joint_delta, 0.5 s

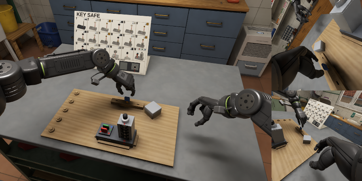R joints 112 72 -122 103 120 -41 -2, 508 -267 141, -17 37 -91, 91 42 0, 34, tips 12 16 104, 20 63 105, 5 63 105, -8 34 55, -18 33 50. L joints 87 18 -97 61 118 -51 -61, 621 3 87, 17 0 -98, 0 100 0, 19, tips 13 -17 105, 12 -61 105, 5 -37 62, -8 -34 55, -18 -33 50. Torso joints 724. Base. Camera 82 -174 638, 70 18 -69, 24 -97 -1

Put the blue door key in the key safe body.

R500500500500501500500499t500500500i500500500m500500500r500500500l500500499 L482496500490493509489499t499500500i500500500m500500501r500500500l500500499 B500500500
